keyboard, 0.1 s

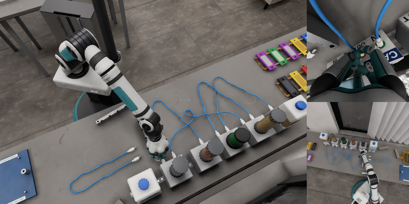R 42 1046 196, 22 87 -45, 38 -50 -78, 25, tips 0 25 105, 9 -2 143, -16 -19 77, 4 -10 123, -9 -2 143. Base. Camera 1097, 0 90 43, 100 0 0

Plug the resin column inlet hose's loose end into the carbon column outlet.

> z7 index 24 0 7 little -24 0 8
